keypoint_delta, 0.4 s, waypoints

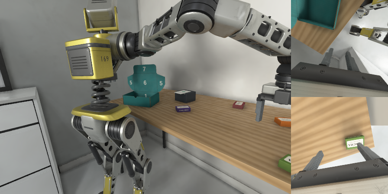R 405 212 385, 2 100 3, 46 2 -89, 109. L -262 126 1041, 0 100 -1, -45 -1 -89, 40. Base. Camera 326, -2 25 97, 100 6 0

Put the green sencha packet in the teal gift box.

R504538441499502495493498493 L500500499501501500500500501 B500500500
